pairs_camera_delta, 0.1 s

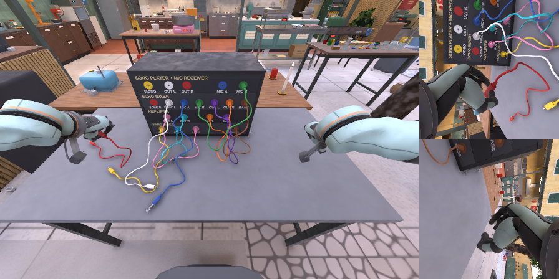R 334 13 442, 53 55 64, -3 -75 66, 14, tips 15 21 90, 14 58 91, 5 36 62. L -349 -15 455, -45 39 80, -46 67 -59, 3, tips 14 -28 90, 16 -48 92, 5 -38 53. Base. Head 0 35. Camera 520, 0 -70 -71

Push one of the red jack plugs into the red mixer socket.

R: position x=+0 y=+0 z=+0 grip=-1 thumb thumb_x=+0 thumb_y=+0 thumb_z=+0 index index_x=+0 index_y=+0 index_z=+0 middle middle_x=+0 middle_y=+0 middle_z=+0 | L: position x=+17 y=-14 z=+9 rotation rx=+0.2 ry=+6.6 rz=+6.2 grip=-3 thumb thumb_x=+2 thumb_y=-19 thumb_z=-11 index index_x=+3 index_y=+18 index_z=-14 middle middle_x=+0 middle_y=+0 middle_z=+0 | base forward=+0 left=+0 turn_left=+0.0 | head pan=-0.1 tilt=+0.0
